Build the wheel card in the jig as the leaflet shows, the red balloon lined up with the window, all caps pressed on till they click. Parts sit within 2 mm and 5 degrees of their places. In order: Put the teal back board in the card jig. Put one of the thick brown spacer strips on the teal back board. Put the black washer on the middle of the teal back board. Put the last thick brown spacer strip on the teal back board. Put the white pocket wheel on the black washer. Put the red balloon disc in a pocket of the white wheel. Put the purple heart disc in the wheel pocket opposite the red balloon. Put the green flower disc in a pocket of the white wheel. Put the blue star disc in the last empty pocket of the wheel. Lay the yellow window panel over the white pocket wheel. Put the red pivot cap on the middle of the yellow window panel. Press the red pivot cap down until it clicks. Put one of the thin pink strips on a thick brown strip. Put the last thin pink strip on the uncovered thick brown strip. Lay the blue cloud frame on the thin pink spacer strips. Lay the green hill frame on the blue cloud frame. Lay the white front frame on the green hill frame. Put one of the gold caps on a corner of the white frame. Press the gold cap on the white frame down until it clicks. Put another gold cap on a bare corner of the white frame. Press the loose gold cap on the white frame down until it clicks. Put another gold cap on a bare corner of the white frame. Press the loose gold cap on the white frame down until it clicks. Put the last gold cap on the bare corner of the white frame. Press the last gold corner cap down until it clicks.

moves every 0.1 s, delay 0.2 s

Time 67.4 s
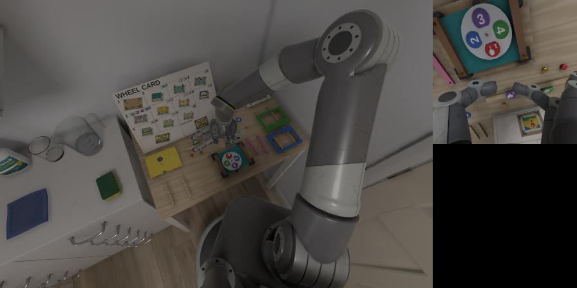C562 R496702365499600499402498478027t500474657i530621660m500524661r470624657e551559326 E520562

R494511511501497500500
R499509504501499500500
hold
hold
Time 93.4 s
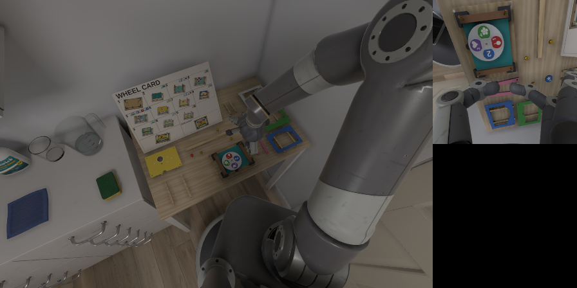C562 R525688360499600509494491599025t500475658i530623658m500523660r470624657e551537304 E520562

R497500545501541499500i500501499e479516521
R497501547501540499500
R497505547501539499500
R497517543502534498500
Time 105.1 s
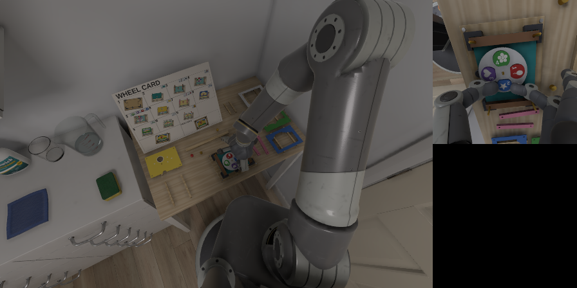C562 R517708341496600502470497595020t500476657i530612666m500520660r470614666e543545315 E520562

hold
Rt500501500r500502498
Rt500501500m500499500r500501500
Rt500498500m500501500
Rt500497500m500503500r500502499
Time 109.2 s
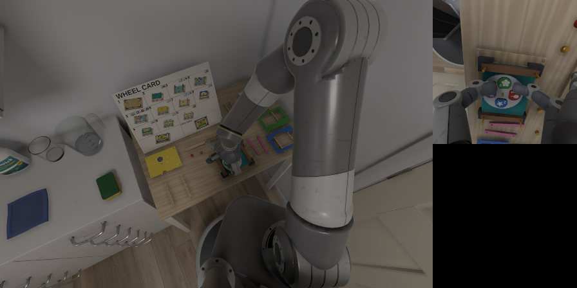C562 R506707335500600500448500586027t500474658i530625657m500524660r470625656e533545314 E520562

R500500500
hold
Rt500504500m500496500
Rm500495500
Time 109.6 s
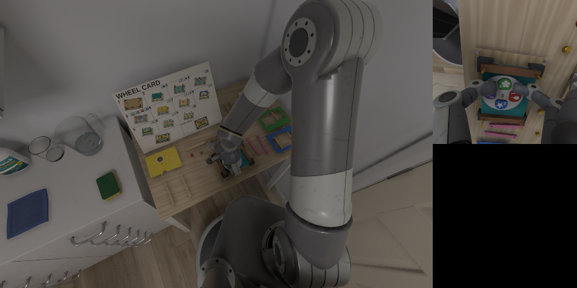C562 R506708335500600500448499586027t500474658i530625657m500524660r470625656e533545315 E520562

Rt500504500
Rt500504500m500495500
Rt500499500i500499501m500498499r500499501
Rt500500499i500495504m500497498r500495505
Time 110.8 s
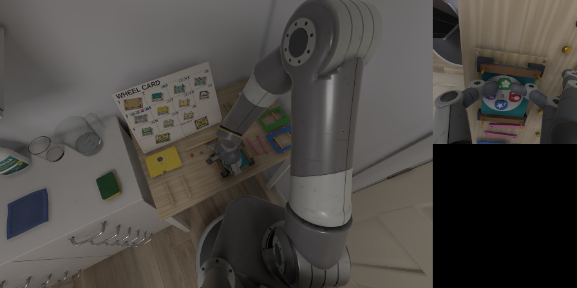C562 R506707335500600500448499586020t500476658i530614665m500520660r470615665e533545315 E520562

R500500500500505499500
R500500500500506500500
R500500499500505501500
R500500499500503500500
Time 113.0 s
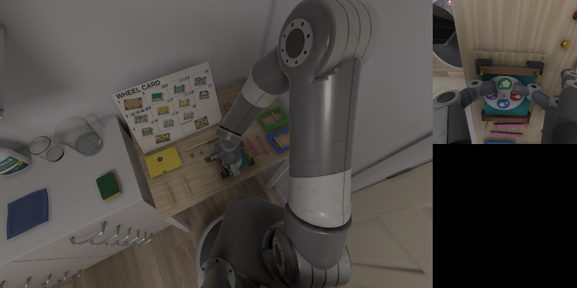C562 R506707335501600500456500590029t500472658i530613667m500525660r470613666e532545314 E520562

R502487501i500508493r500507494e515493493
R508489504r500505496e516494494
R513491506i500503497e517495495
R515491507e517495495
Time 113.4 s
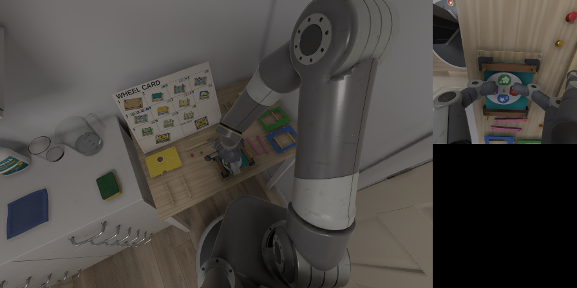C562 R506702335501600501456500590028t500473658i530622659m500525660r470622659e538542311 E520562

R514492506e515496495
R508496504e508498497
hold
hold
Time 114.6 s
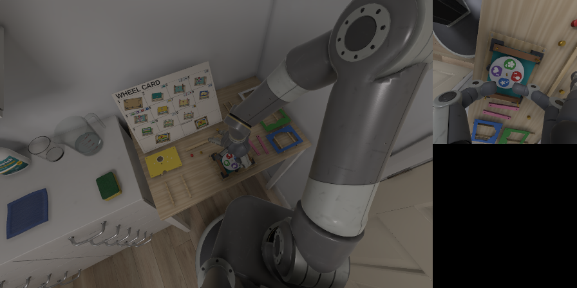C562 R513695336500600500422500562026t500474658i530624657m500524660r470625657e549539307 E520562

R502501494500457500500
R501502495500460500500
R501504495500463500500
R501510495500469500500
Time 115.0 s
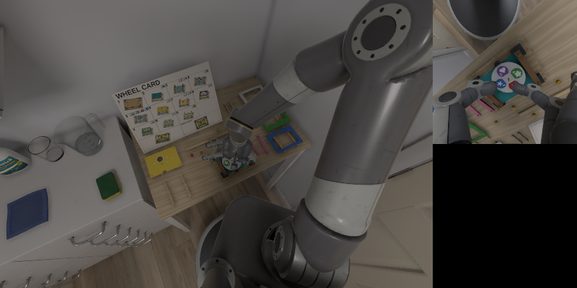C562 R513696334500600500400500509026t500474658i530624657m500524660r470625657e554540308 E520562

R501515496500476500500
R500516497500486500500
R501515498500494500500e496511513
R500509500e498507508
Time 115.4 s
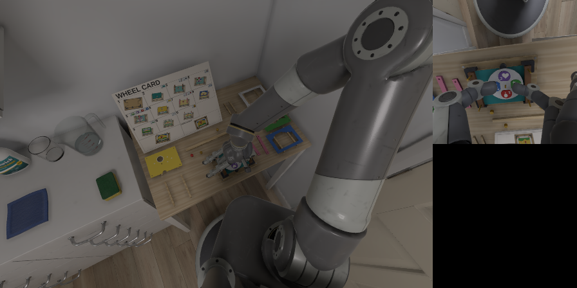C562 R514701332500600500406500466026t500474658i530624657m500524660r470625657e554544312 E520562

Re499502503
hold
hold
R500503500
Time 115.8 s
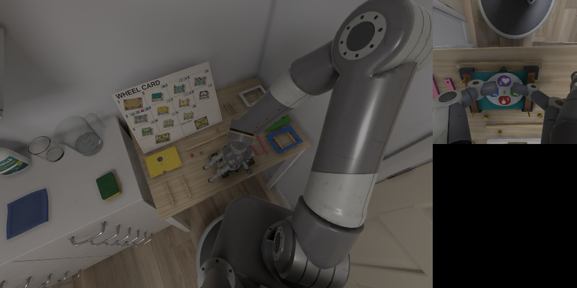C562 R514704332500600500407500463026t500474658i530624657m500524660r470625657e553546314 E520562

R500506500
R500507500
R500506500
R500503500
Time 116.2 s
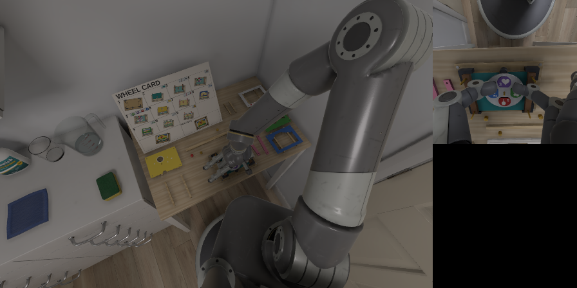C562 R514706332500600500407500463026t500474658i530624657m500524660r470625657e552548316 E520562

R500501500
hold
hold
Rt500504500m500496500
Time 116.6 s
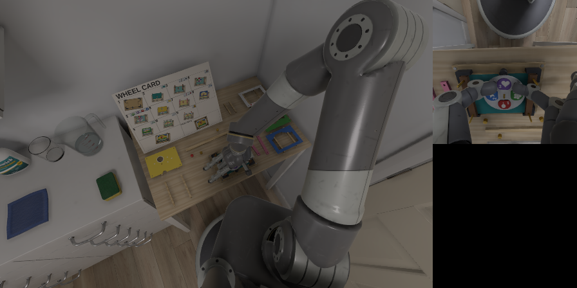C562 R514707331500600500407500463026t500474658i530624657m500524660r470625657e552548317 E520562

Rm500495500
Rt500504500m500495500
Rt500504500m500495500
Rt500500499i500499501m500498498
Ri500496504m500497498r500497503
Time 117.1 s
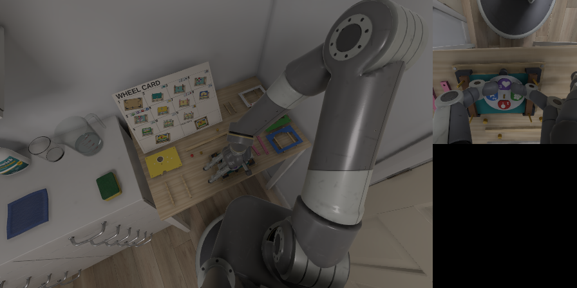C562 R514707332500600500407500464020t500477658i530624657m500521661r470625657e552548317 E520562

Ri500495505r500495504
Rt500502499i500493506m500496499r500495505
Rr500496503
Ri500498502m500497499r500496503
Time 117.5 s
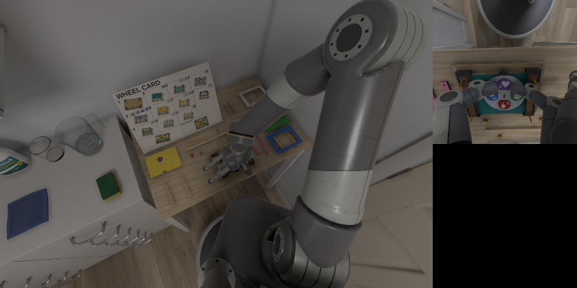C562 R514707331500600500407500464021t500476658i530621660m500520660r470621660e552548317 E520562

Ri500497502r500498502
hold
hold
R501500500500496500500i500497502
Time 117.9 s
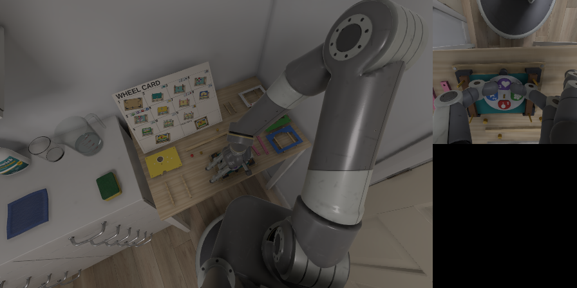C562 R514707332500600500407500464020t500476658i530616664m500520661r470614666e552548317 E520562

R501500500500492500500
R500500500500494500500
hold
hold
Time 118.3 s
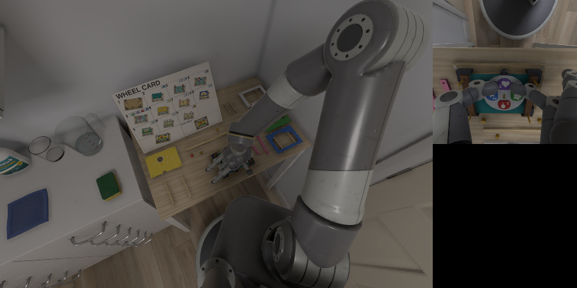C562 R514707332500600500410500457020t500476658i530613666m500520661r470616664e552548317 E520562

Rr500501499
Rt500501500m500499500
Rt500499500m500501500r500501500
Rt500498500m500502500r500501499
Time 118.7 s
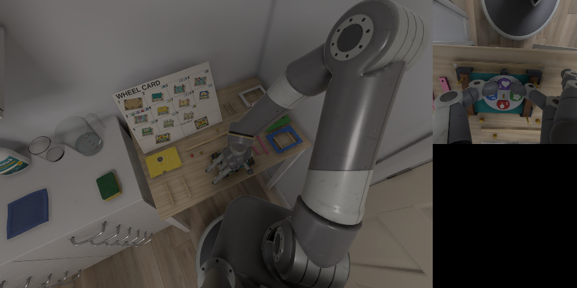C562 R514707332500600500410500456020t500476658i530613667m500520661r470616665e552548317 E520562

Rt500496500m500504500
Rm500504500
Rt500498500r500500501
Rm500503500
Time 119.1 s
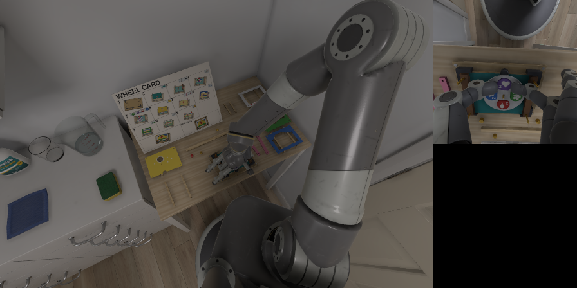C562 R514707332500600500410500456026t500473658i530613667m500522661r470616665e552548317 E520562

Rr500501500
hold
Rr500502499
R500499500
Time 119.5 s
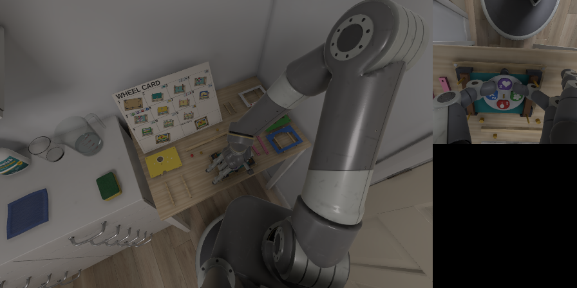C562 R514707332500600500410500456029t500472658i530613667m500525660r470615665e552548317 E520562

R500498500
R501497500
R501495500i500506496r500504497
R500491500i500509493r500506495
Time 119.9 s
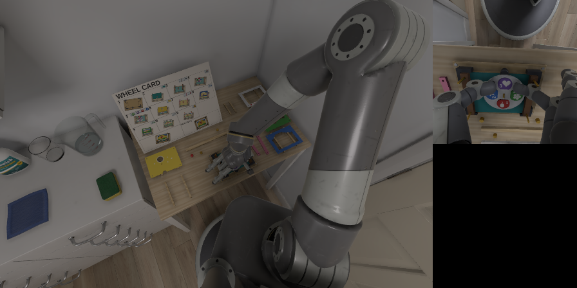C562 R514707332500600500410500456029t500472658i530613667m500525660r470615665e553548316 E520562

R500488500i500509493
R498488504i500506495r500506495
R495490510
R492491514i500504496r500503497
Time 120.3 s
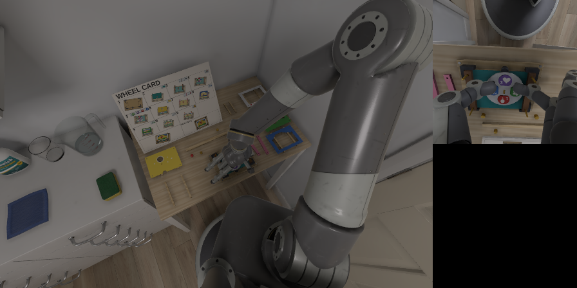C562 R514702333500600501410500456030t500472658i530620661m500525660r470621660e555545313 E520562

R492491515t500501500i500502498
R495494510r500502498
R498498504r500504496
hold
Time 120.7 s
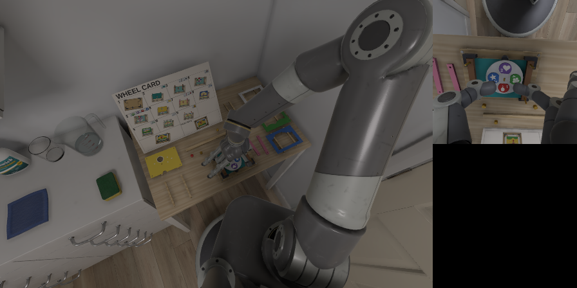C562 R511698338500600500410500456029t500473658i530624658m500525660r470621660e556545313 E520562

Rr500504496
Rt500501500m500499500r500503497
R500496500500503500500r500504496
R499491499500507500500
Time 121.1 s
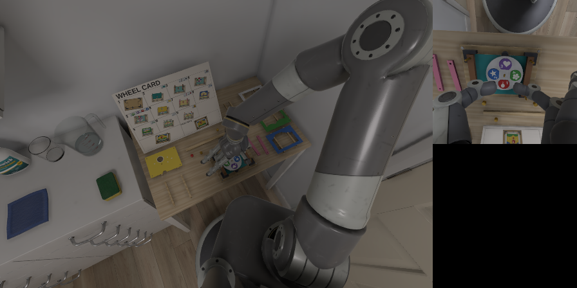C562 R510698338500600500410500457028t500473658i530624657m500525660r470622660e556545313 E520562

R498492498500517500500
R497497497500529500500
R496500498500537500500
R495500497500542500500
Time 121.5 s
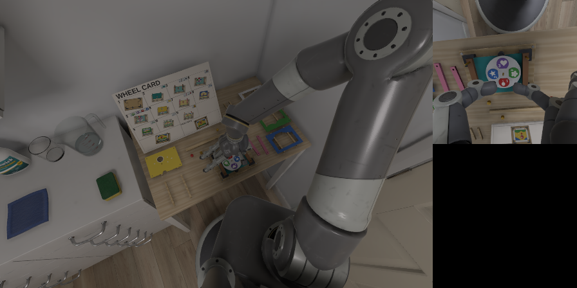C562 R510696338500600501402500482027t500474658i530624657m500524660r470622660e554542310 E520562

R495500497500545500500
R496500497500546500500
R496501497500544500500e487497496
R496502497500540500500e487498498
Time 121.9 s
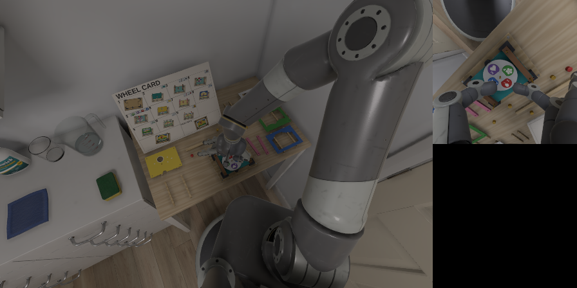C562 R507696336500600500412500548027t500474658i530624657m500524660r470622660e546540309 E520562

R496507497500535500500
R496513497500529500500
R497517498500520500500
R499517499500509501500
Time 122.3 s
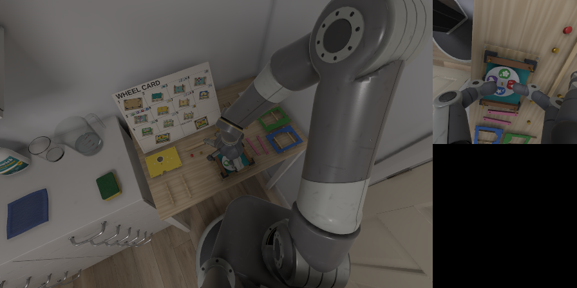C562 R506700335501600500454500589027t500474658i530624657m500524660r470622660e539540309 E520562

R500512499500503501500
hold
hold
hold
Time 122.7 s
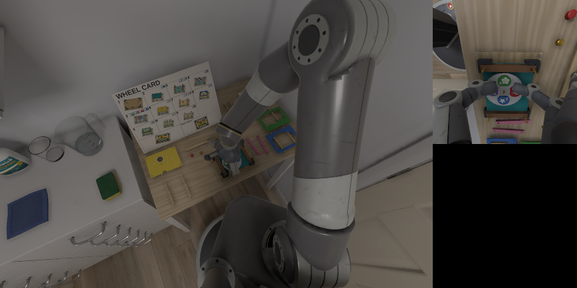C562 R505704335500600500459500591027t500474658i530624657m500524660r470622660e535543313 E520562

R501504500
R501507500
R500507500
R500506499
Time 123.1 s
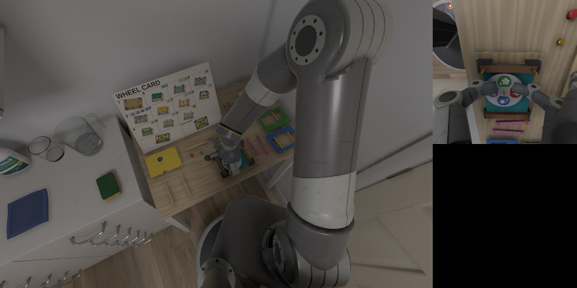C562 R506706335500600500459500591027t500474658i530624657m500524660r470622660e534544314 E520562

hold
R500501500
hold
hold
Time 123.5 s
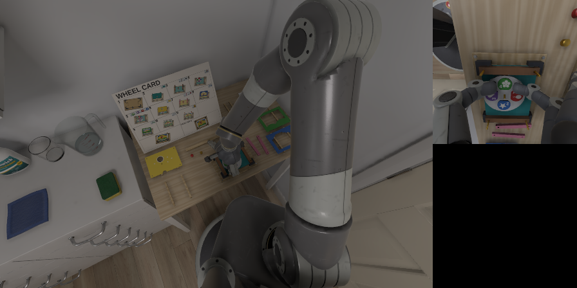C562 R505707335500600500459500591027t500474658i530624657m500524660r470622660e533545314 E520562

Rm500499500r500503497
Rt500504500m500495500
hold
Rt500504500m500495500
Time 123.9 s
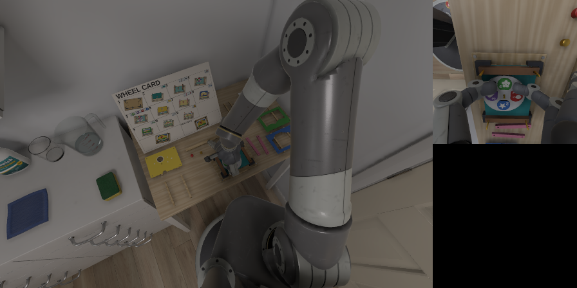C562 R505707335500600500459500591024t500475658i530624657m500522660r470621660e533545314 E520562

Rt500504500m500495500
Rt500500499i500499500m500497498r500503497
Ri500495504r500501499
Ri500493506r500499500
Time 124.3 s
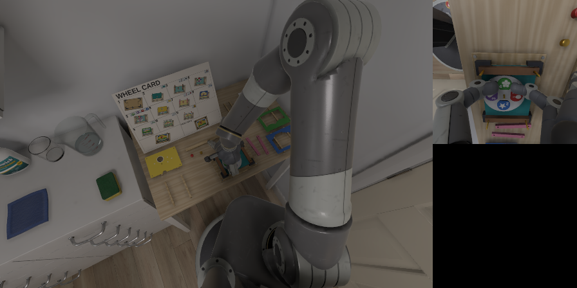C562 R505707335500600500459500591020t500476659i530623658m500520661r470620661e533545314 E520562

Rt500502499i500495504m500497499r500499501
Ri500494505
Ri500494504r500501499
hold
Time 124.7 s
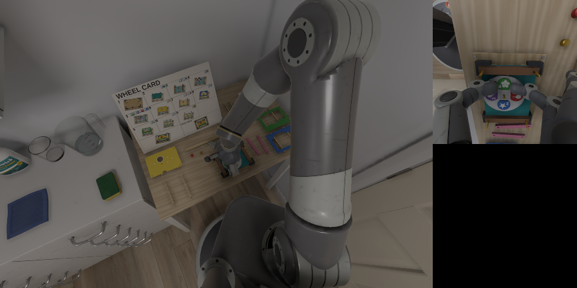C562 R505708335500600500459500591020t500476658i530616664m500520660r470618663e533545314 E520562

hold
R501500500500499500500i500499501r500498501
R501500500500497500500r500497502
R501500500500497500500
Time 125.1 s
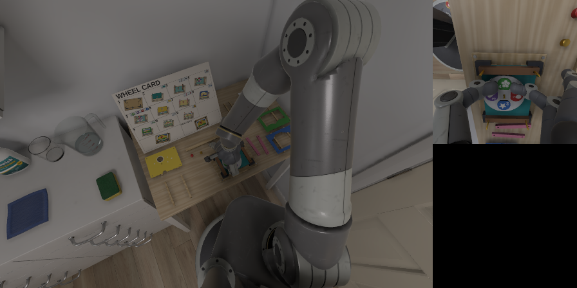C562 R506707335500600500458500591020t500476658i530613666m500520660r470616664e533545314 E520562

Rr500496502
hold
hold
Rt500501499m500498499
Rt500501500m500499500r500501500
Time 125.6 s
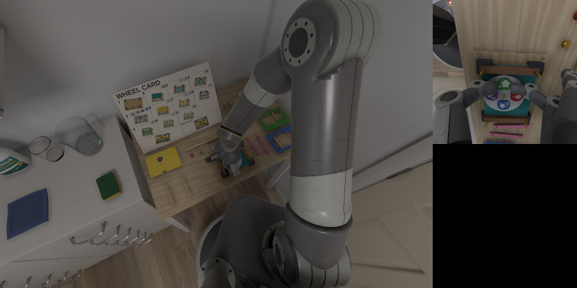C562 R506708335500600500456500590020t500476658i530612666m500520660r470611667e533545315 E520562

Rt500499500m500501500
Rt500497500m500503500r500501500
Rt500496500m500504500
Rt500496500m500504500
hold
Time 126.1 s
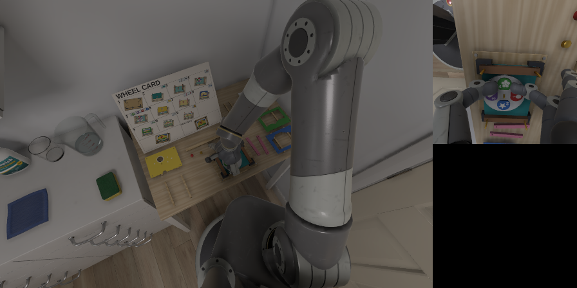C562 R506708335500600500456500590023t500475658i530612666m500521660r470613666e533545315 E520562

hold
hold
R500499499
R500498499
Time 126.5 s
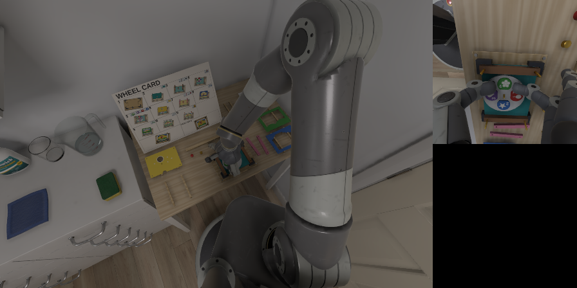C562 R506708335500600500456500590029t500472658i530612666m500524660r470613666e533545315 E520562

R500496500t500501500
R500493500i500506496m500501500r500506496
R500490500i500509493r500509493
R502487501i500509493r500509493
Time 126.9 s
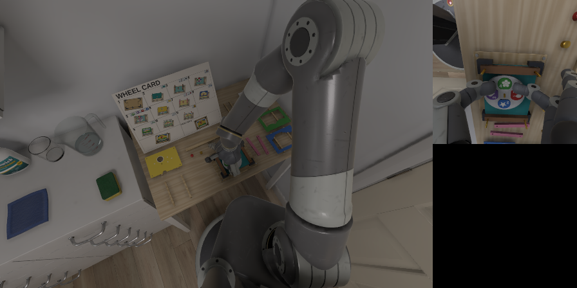C562 R506706335500600500456500590029t500472658i530613666m500524660r470613666e534544313 E520562

R508488503i500507494r500505495
R513490506r500505496
R515492507r500505496
R513493507r500503497
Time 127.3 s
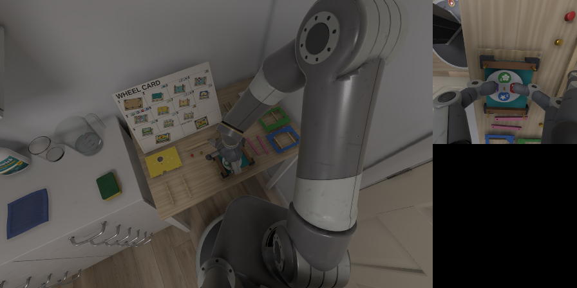C562 R509700336500600500456500590029t500473658i530623658m500525660r470620661e540541310 E520562

R508495504i500501499r500503497
hold
hold
Rr500501499
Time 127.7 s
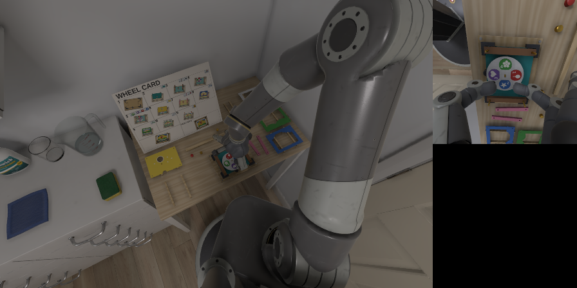C562 R512698338500600500456500590029t500473658i530624657m500525660r470624658e544540309 E520562

R500498500t500495500m500505500
R498490500500501500500t500492500m500508499
R492484501501503499500t500492500
R477488502501509499500m500505500
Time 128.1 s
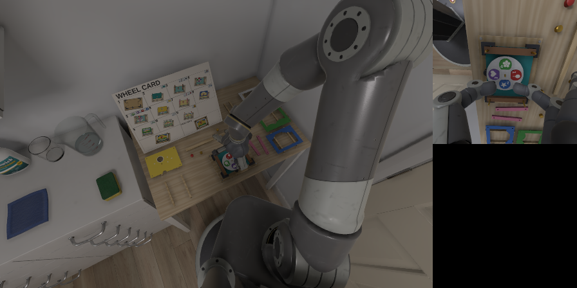C562 R512698338500600500456500590032t500471658i530625657m500527661r470624657e544539307 E520562

R460495505501516499500
R450500507501523499500
R445500506501528499500
R443499506502530499500e458509502
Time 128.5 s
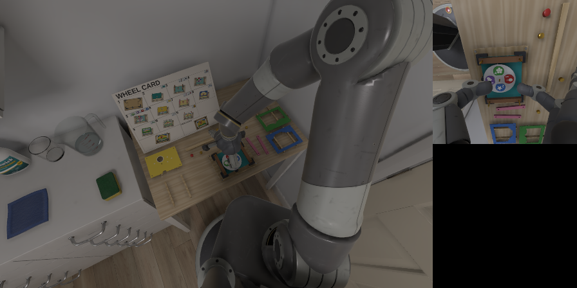C562 R500693340501600501474499596045t500465658i530625657m500533660r470625657e533539307 E520562

R443500506503531499500e458511500
R443500507504532499500e457512498
R443500507504532499500
R442500507504531500500
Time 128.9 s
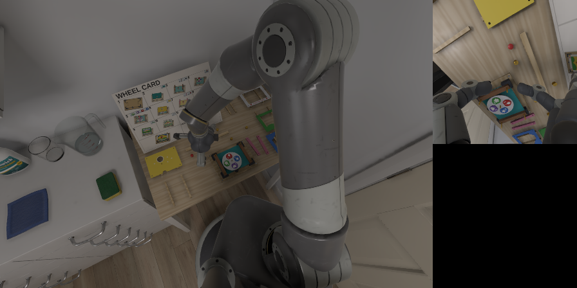C562 R474693343505600503521496598045t500464658i530625657m500533660r470625657e514543307 E520562

R443501507504529501500
R448503506504525501500
R455507505503521500500
R467515504502514500500
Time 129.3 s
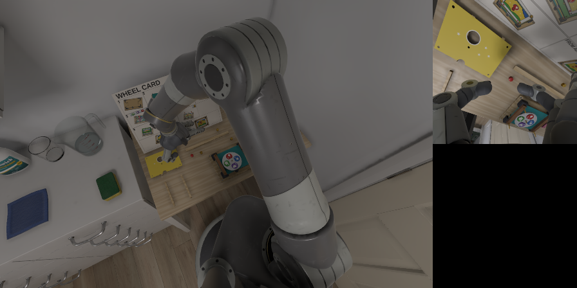C562 R449694346507600505563491577045t500464658i530625657m500533660r470625657e496551305 E520562

R480522503502508501500
R491521501
R498516500
R501509500
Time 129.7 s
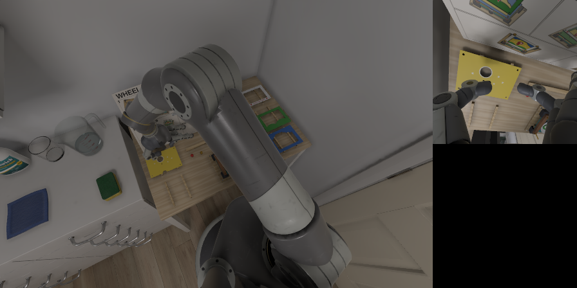C562 R436702348509599506577489563045t500464658i530625657m500533660r470625657e486560306 E520562

hold
R500500500500500500500
R500499499
hold
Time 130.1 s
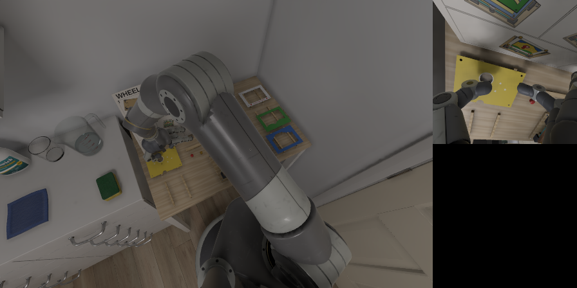C562 R436704348508599507577489563045t500464658i530625657m500533660r470625657e485562307 E520562

R501502500
R500509500
R500515500
R500514499
